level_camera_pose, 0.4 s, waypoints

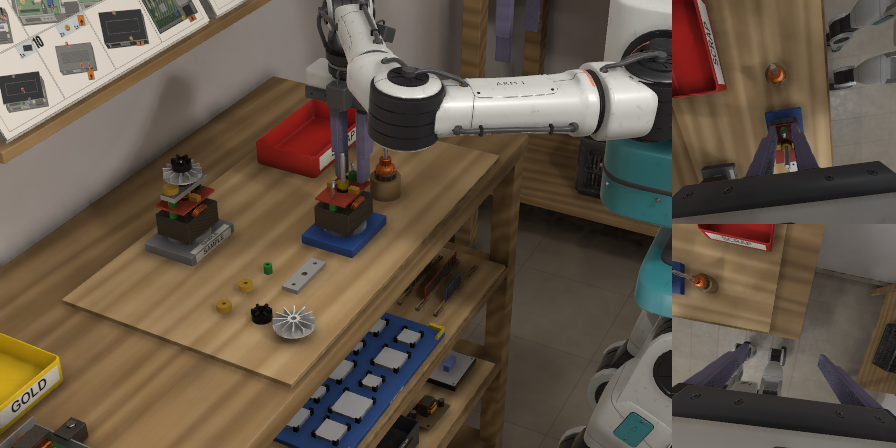R 283 750 1736, 0 100 0, 46 0 89, 128. L 3 849 1481, 0 100 0, 87 0 -50, 26. Base. Camera 955, -1 54 84, 100 3 0
R571687684500600500546500589128 L501712620500600500587500450026 B500500500

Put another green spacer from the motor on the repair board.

R571688684 L501713620500600500587500450008
